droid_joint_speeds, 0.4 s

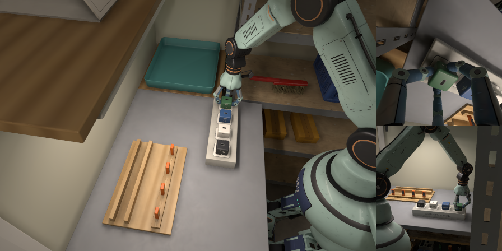R joints 45 37 100 15 40 -147, 349 -348 867, 2 7 -100, -1 100 7, 37, tips 0 -20 142, 27 10 144, -28 11 145. Torso joints 278. Base. Camera 398 439 1597, 9 -64 -76, -99 -17 2

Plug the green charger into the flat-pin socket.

[0.00, -0.02, 0.00, -0.01, 0.01, 0.01, 0.71, 0.000, -0.056, 0.026, 0.099, 0.042, 0.059, -0.102, 0.045, 0.059, 0.001, 0.000, 0.000, 0.000]
